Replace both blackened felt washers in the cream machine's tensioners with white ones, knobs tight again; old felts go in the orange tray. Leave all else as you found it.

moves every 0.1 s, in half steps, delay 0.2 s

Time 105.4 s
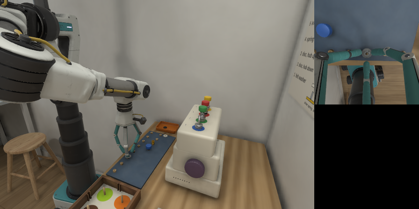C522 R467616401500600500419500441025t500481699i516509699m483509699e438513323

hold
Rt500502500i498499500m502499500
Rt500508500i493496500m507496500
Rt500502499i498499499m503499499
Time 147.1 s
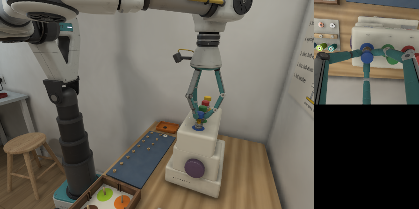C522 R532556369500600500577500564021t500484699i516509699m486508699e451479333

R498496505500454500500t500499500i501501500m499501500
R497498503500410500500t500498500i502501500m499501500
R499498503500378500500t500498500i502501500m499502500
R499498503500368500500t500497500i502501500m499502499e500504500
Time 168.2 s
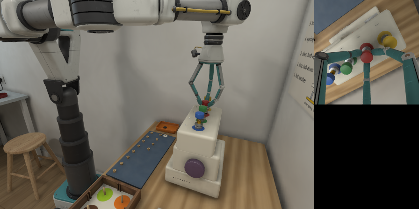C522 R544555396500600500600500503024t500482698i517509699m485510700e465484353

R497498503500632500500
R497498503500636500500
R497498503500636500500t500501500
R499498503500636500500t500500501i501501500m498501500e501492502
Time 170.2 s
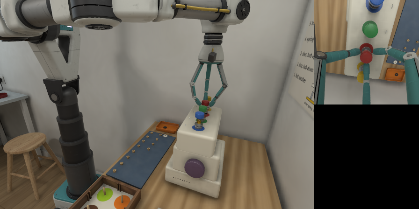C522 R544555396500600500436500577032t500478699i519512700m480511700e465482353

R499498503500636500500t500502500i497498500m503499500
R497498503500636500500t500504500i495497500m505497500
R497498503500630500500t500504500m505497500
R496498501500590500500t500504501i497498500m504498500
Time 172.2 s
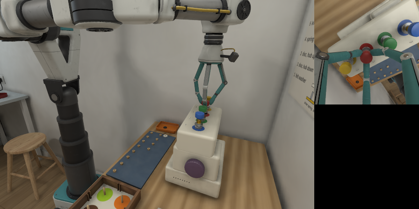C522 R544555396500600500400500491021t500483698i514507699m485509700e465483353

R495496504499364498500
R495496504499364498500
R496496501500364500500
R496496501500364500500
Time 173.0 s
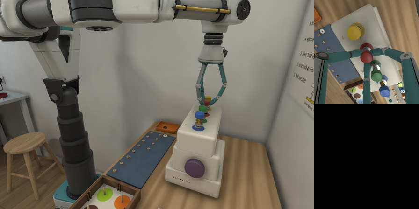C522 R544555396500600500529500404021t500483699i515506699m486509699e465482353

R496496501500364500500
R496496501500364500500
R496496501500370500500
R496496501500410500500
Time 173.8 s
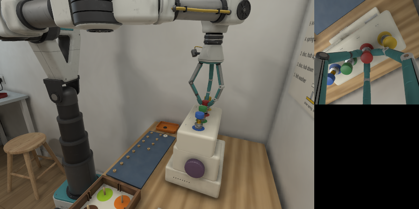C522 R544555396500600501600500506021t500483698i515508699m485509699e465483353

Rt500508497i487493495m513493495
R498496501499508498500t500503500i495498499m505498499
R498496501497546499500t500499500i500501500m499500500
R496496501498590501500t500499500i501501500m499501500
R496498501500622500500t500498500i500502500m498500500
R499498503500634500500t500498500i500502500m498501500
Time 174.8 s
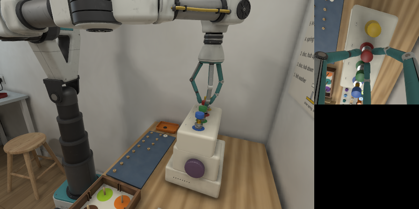C522 R544555396500600500570500429029t500479699i518509700m482511700e465483353

R499496503500636500500t500501500i501501500m499500500
R499496504500636500500t500499501
R499496503498636501500t500499500
R497498503498636501500
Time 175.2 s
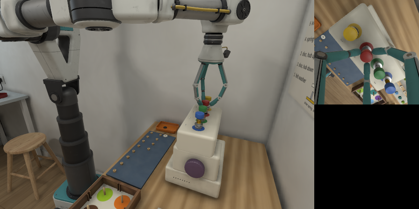C522 R544555396500600501495501400030t500479699i519510699m481512700e465482353

R497498503500636500500t500499500
R497498503499636498500
R498496501500636500500
R499496503500636500500
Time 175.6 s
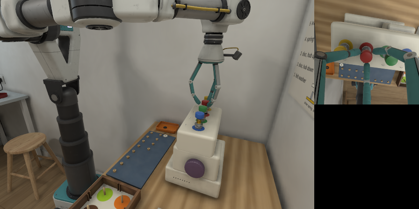C522 R544555396500600500429500429032t500478699i520511699m480512700e465482353

R499498503500636500500
R497498503498636501500
R497498503498636501500
R497496503500636500500
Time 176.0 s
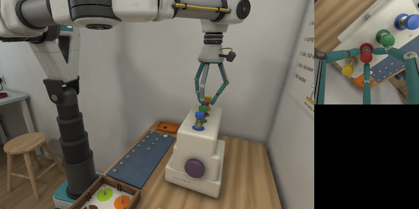C522 R544555396500600500401500515032t500477699i520511699m480512700e465482353

R497498503500636500500
R499498503500636500500e499492503
R499498503500636500500
R499498503500636500500t500502500i498500500m503498499
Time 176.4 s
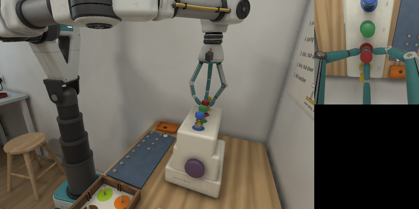C522 R544555396500600500445500583032t500477699i520511699m480512700e465481353

R497498503500636500500t500505500i496499500m505497499
R498498501500628500500m504497500
R498496501500590500500t500505500i497498500m503498500
R498496501500538500500t500501500i501500500m500498500
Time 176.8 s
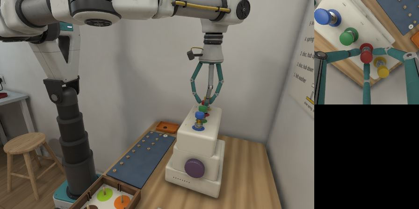C522 R544555396500600500525500597028t500480699i518510699m483510699e465480353

R497496503500468500500t500504499i494497499m506496498
R497496503500412500500t500508497i488494496m511494496
R498498505500378500500t500509497i487493496m513494496
R497496503500366500500m514496495
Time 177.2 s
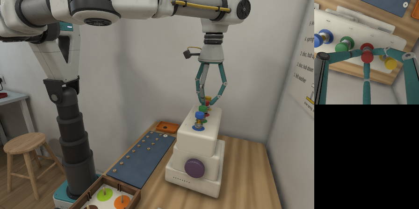C522 R544555396500600500554500584024t500483700i517510699m484510700e465480353

R497496503500364500500
R497496503500364500500i489492495m515497495
R495496504500364500500t500509497i487491495m517496495
R495496504499364498500t500511496i486490494m519495494
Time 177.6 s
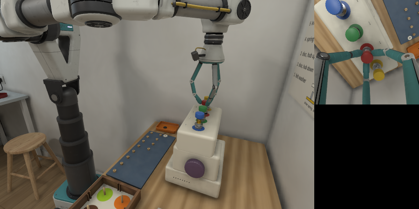C522 R544555396500600500480500598022t500484699i515510699m484508699e465480353

R495496504499364498500t500512496i485490494m520495494
R494496502500364500500m520496494
R494496502500364500500i484491494
R494496502500364500500
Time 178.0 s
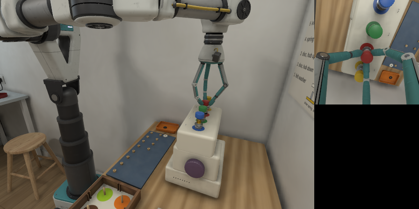C522 R544555396500600500414500551021t500484699i515509699m484508699e465481353

R494496502500364500500
R494496500498364501500
R496496499498364501500
R496496499499364498500
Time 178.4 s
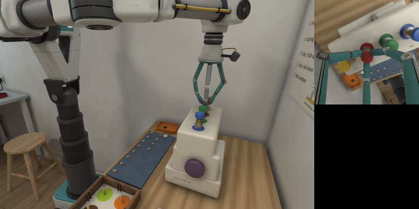C522 R544555396500600500402500480021t500484699i515508699m485509699e465482353

R496496499500364500500
R497496499500364500500
R497496499500364500500t500511496m518496494
R497496499500364500500
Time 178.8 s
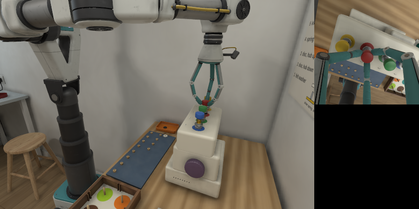C522 R544555396500600500458500409021t500484699i516508699m486509699e465483353

R497496499500364500500
R498496501500364500500
R498496501500364500500t500511497i482493493
R498496501500364500500
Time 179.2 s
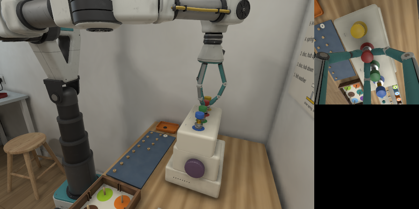C522 R544555396500600500529500404021t500484699i516508699m486510699e465483353

R499496503500362500500t500506499i487496496m512498496
R499496503500370500500t500506498i486495495m513497496
R499496503500410500500t500505498i484494494m512498496
R499496503500454500500
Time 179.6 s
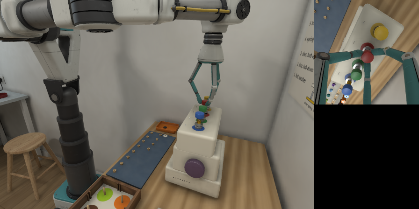C522 R543555396500600500594500467022t500484699i517509699m486510699e465484353

hold
hold
hold
hold
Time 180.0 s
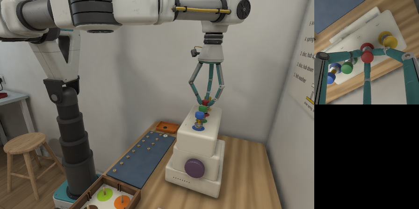C522 R544555396500600500600500506022t500484698i516509699m486510699e465484353

hold
R499496504
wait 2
Rt500505499i487495496m510498497
R499496504500508500500t500502500i496498499m503499499
R499496504500546500500t500499500i501500500m500501500e498496501
R499496504500590500500t500499500i501501500m499501500
R499496503499622498500t500498500i501502500m499501500
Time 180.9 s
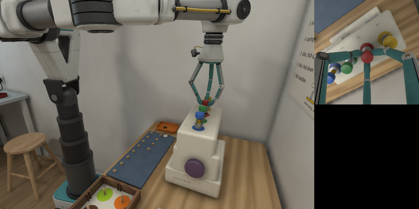C522 R544555396500600500600500506023t500483699i516508699m485510699e466484353

R499498503499634498500i502502500m498501500
R496498501500636500500
R496498501500636500500i501500500
R497498503500636500500t500499500m499500500
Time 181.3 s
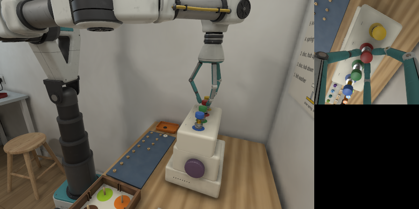C522 R544555396500600500584500445027t500480699i518510699m483511699e465483353

R499498503500636500500i499500500
R499496503500636500500t500498500i500501500m499500500
R499496503500636500500m499500500
R497498503500636500500m499500500
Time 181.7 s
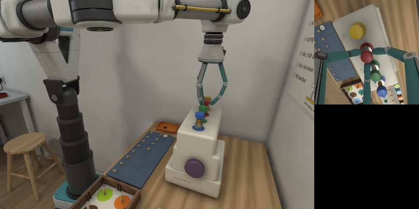C522 R544555396500600500516500401030t500479699i519510699m482512699e465483353

R497498503499636498500t500499500m499500500
R499498503498636501500e501492502
R499496503498636501500
R499496503498636501500
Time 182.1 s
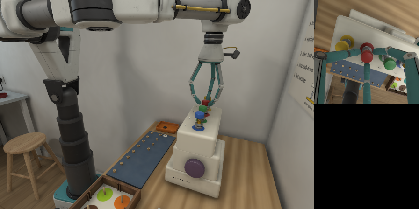C522 R544555396500600501446500416031t500478699i519511699m481512699e465483353

R497498503500636500500
R496498501500636500500
R496498501500636500500
R499498503500636500500
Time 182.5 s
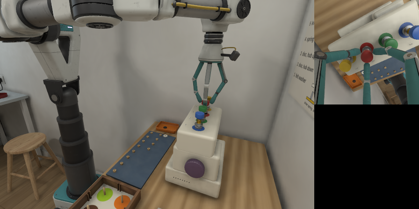C522 R544554396500600500400500494032t500477699i519511699m481512699e465481354

R499498503500636500500
R499498503500636500500
R499498503498636501500
R497498503498636501500
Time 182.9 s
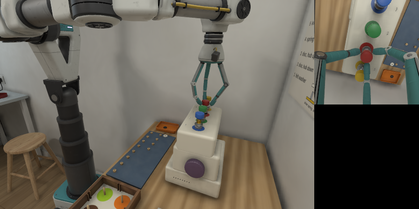C522 R544554396500600500429500570032t500477699i519511699m481512699e465481353

R497496503500636500500t500502500i498499500m502498500
R497496503500636500500t500504500i497498500m504497500
R498496501500630500500t500504500i497498500
R499498503500590500500t500504500i497498500m504497500
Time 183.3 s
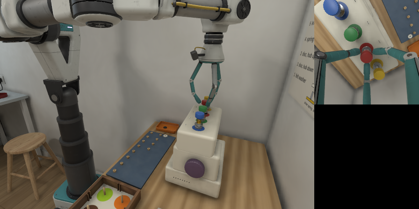C522 R544555396500600500504500600031t500478699i519511699m481512699e465480354

R499498503500538500500t500500501i499500500m501499500
R497498503500468500500t500505498i494497498m506495497
R496498501500412500500t500510496i489494496m511492495
R499498503500378500500t500512496i486492495m515490494
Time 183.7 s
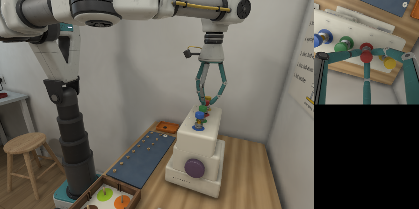C522 R544554396500600500558500581025t500481700i517509699m484510700e465480354

R499496503500366500500i487490495
R499496503500364500500m515492495
R497496503499364498500
R496496501499364498500
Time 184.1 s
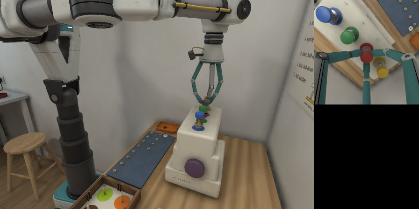C522 R544555396499600500500500600022t500483699i514509699m485509699e465481354

R498496501499364498500t500508498i491492497m510494497e498496501
R499496503500364500500i492492497
R499496503500364500500m511494496
R499496503500364500500
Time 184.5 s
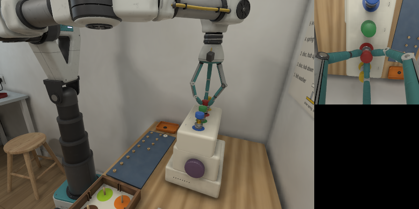C522 R544555396500600500426500568022t500483699i515509699m485509699e465481353

R499496503500364500500
R499496503499364498500
R497496503499364498500
R497496503499364498500
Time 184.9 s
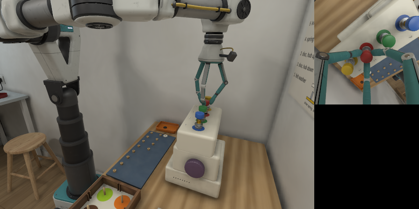C522 R544555396500600500400500501022t500482699i515509699m485509699e465481353

R497496503500364500500
R499496503500364500500
R499496503500362500500
R497496503500362500500
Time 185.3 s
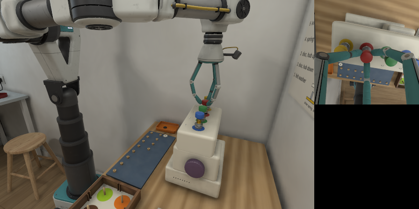C522 R544555396500600500432500427022t500482699i515509699m485509699e465482353

R497496503500364500500
R497496503500364500500
R497496503500364500500t500508497i491491496m510493496
R497496503500364500500
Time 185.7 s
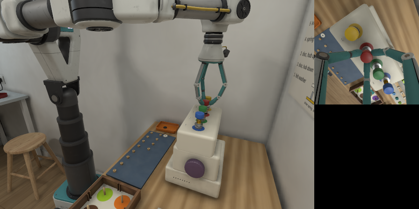C522 R544555396500600500519500402022t500482699i515509699m486509699e465483353

R497496503500364500500
R497496503500364500500
R497496503500370500500
R497496503500410500500
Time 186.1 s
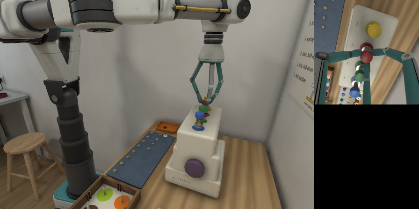C522 R544555396500600500586500448022t500482699i515508699m486509699e465483353

R497496503500454500500
hold
hold
hold
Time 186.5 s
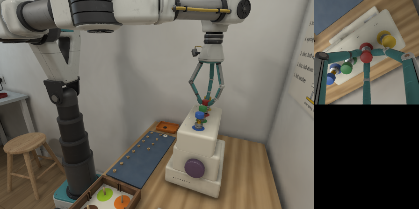C522 R544554396500600500600500505022t500482699i515508699m485509699e465484353

Rt500506498i494493497m507495497
R497496503500508500500t500502499i498498499m502498499
R497496503500544500500t500499500i501500500m499500500e501496502
R497496503500586500500t500499500i501501500m499501500
R497496503498614501500t500498500i501501500m499500500
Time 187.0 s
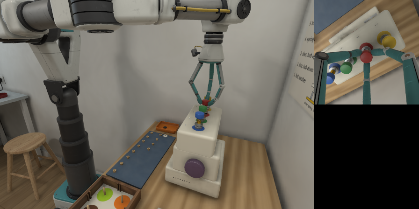C522 R544554396500600501600500503023t500481699i516508699m485509699e465484353

R497498503500624500500t500498500i501501500m498500500
R499498503500628500500i501501500m499500500
R498498501500628500500t500501500
R498498501500628500500t500501500m499500500
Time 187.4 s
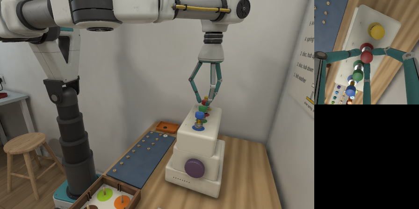C522 R544554396500600500586500449028t500479699i517509699m483511699e465483353

R499496503500628500500t500499500i501501500m498500500
R499496503500628500500
R497496503500628500500m499501500
R497498503500628500500
